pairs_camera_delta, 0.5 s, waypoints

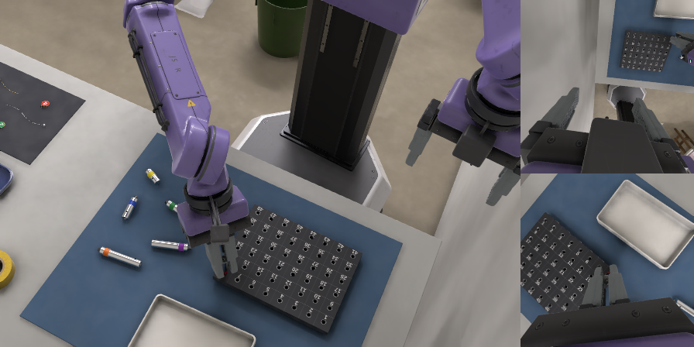R -56 141 926, 12 82 56, -91 32 -26, 12. L 236 -2 723, -6 54 84, -86 -46 23, 94. Camera 912, 6 -54 -84

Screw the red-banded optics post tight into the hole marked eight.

R: position x=-1 y=+0 z=+0 rotation rx=-3.5 ry=+33.1 rz=+52.1 grip=-5 | L: position x=+0 y=+1 z=+0
